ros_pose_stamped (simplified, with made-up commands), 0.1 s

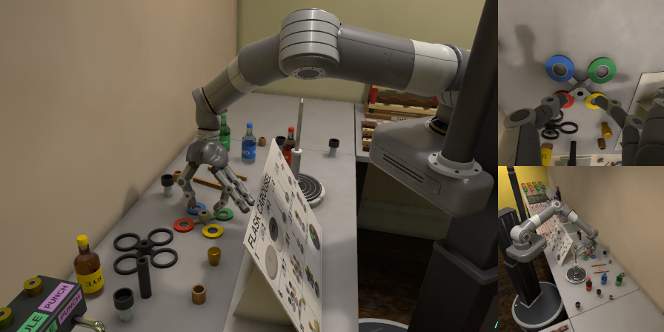R 395 485 61, -20 14 -97, -65 -76 3, 52, tips 0 -39 176, 30 125 157, 0 36 178, -30 124 157. Base. Camera -480 758 660, 80 -37 -47, -40 -91 3
pose: {position: {x: 0.3951, y: 0.4846, z: 0.0607}, orientation: {x: -0.931, y: 0.344, z: 0.119, w: 0.030}}
gripper: {position: 0.0519}
thumb: {thumb_x: 0.0000, thumb_y: -0.0390, thumb_z: 0.1757}
index: {index_x: 0.0303, index_y: 0.1251, index_z: 0.1567}
middle: {middle_x: 0.0000, middle_y: 0.0363, middle_z: 0.1779}
ring: {ring_x: -0.0303, ring_y: 0.1243, ring_z: 0.1573}
base: {forward: 0.0000, left: 0.0000, turn_left: 0.000}

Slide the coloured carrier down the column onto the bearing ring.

pose: {position: {x: 0.3931, y: 0.4859, z: 0.0414}, orientation: {x: -0.932, y: 0.340, z: 0.119, w: 0.030}}
gripper: {position: 0.0523}
thumb: {thumb_x: 0.0000, thumb_y: -0.0390, thumb_z: 0.1758}
index: {index_x: 0.0303, index_y: 0.1250, index_z: 0.1568}
middle: {middle_x: 0.0000, middle_y: 0.0367, middle_z: 0.1780}
ring: {ring_x: -0.0303, ring_y: 0.1243, ring_z: 0.1572}
base: {forward: 0.0001, left: 0.0000, turn_left: 0.000}
